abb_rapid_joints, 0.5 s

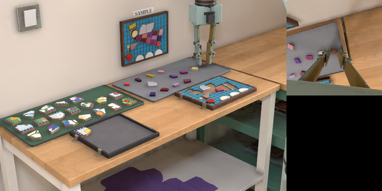R joints 18 36 102 0 42 3, 760 -234 40, 0 0 -100, -35 -94 0, 34. Torso joints 28. Camera -598 1236 723, 71 -58 -39, -64 -76 -2
MoveAbsJ [17.8,35.9,101.8,0.0,42.4,2.6], vmax, fine, tool0;
g_MoveTo 34.4;
Set_torso [28.1];

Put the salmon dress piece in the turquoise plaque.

MoveAbsJ [15.0,29.1,110.9,-0.3,40.1,-7.7], vmax, fine, tool0;
g_MoveTo 29.9;
